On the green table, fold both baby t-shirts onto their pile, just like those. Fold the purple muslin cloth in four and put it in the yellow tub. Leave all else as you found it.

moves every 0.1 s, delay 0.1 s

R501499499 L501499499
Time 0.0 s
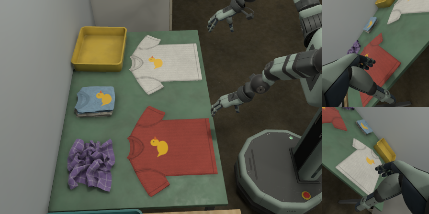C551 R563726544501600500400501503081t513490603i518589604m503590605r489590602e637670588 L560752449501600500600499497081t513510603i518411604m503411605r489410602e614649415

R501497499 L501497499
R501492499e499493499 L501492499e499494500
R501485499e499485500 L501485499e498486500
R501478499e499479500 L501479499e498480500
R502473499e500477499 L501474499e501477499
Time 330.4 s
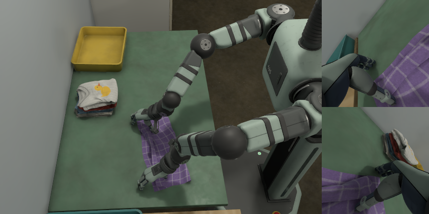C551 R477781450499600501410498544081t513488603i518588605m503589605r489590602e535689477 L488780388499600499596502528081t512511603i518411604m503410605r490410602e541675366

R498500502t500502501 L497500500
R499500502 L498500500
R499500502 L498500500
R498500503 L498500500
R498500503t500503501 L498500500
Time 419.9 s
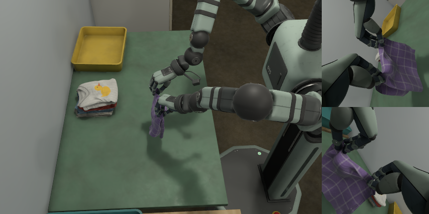C551 R492733458470595493410469468000t518537603i517550606m503544605r489541602e545638510 L497733434468595499572524435000t514470605i516458605m504460606r489462602e550641372

hold
hold
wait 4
B501496499
B504488497
B508479494
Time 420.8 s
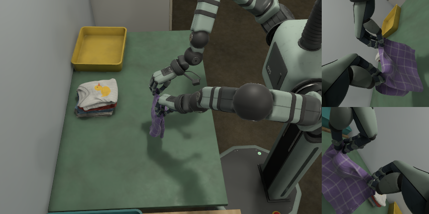C551 R492732458470595493410469468000t518537603i517550606m503544605r489541602e545638511 L497733434468595500572524435000t514470605i516458605m504460606r489462602e550641372

L499500504500500499500 B511470491
L499500505 B514462488
B516454487
B518448485
B520443484
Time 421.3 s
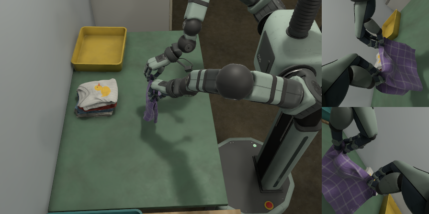C551 R485733479470595494409469471000t518537603i517550606m503544605r489541602e540638530 L490733455469595501570523433000t514470605i516458605m504460606r489462602e541641392

B521439482
B522436481
B523434480
B524434481
B523435481
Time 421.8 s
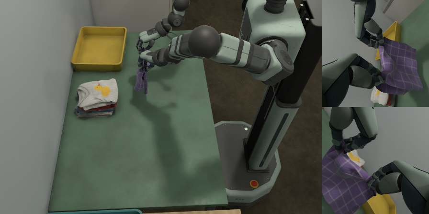C551 R476732521469595496408469477000t518537603i517550606m503544605r489541602e533638568 L478733496469595503566524428000t514470605i516458605m504460606r489462602e525641430

B522437482
B520441483
B519446484
B517451485
B515458488
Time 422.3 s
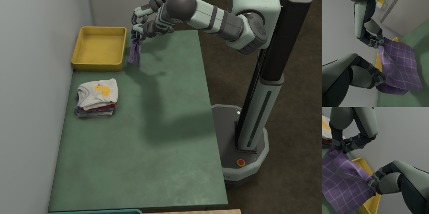C551 R468733564469595498406469483000t518537603i517550606m503544605r489541602e529638606 L470733539470595505561523424000t514470605i516458605m504460606r489462602e512641468

B512466490
B509474492
B506483495
B503492498
hold
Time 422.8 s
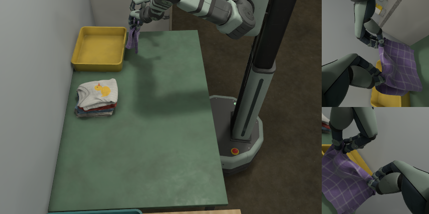C551 R466733586469595499406469487000t518537603i517550606m503544605r489541602e528638626 L466733562470595506558523422000t514470605i516458605m504460606r489462602e505641489

hold
hold
hold
hold
hold
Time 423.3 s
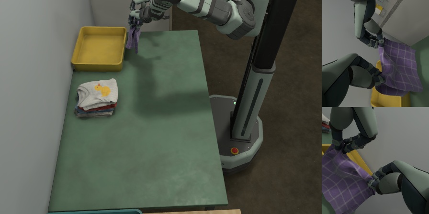C551 R466732585469595499406469487000t518537603i517550606m503544605r489541602e528638626 L466733561470595506558524422000t514470605i516458605m504460606r489462602e505641489

hold
R502498499e502502500 L501498499e501502499
Re504503501 Le504503498
Re507505501 Le506505498
Re508506501 Le507506497
